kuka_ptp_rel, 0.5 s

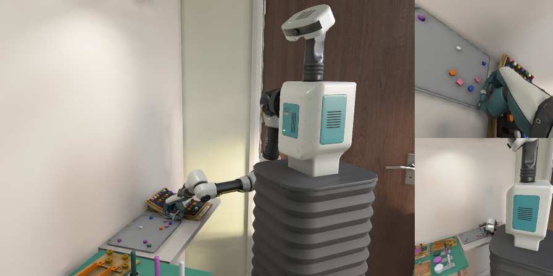R joints -11 16 100 -17 -65 58, 370 -394 831, 2 -3 -100, 67 -74 4, 3, tips 18 33 106, 18 58 108, 7 44 70, -10 41 62, -21 40 56. Torso joints 453. Base. Camera 693 866 1445, -35 -92 -19, -93 36 0

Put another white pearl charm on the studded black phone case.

PTP_REL {A1 -2.04, A2 3.51, A3 4.60, A4 -0.41, A5 -9.52, A6 11.06}
GRIP(0.0)
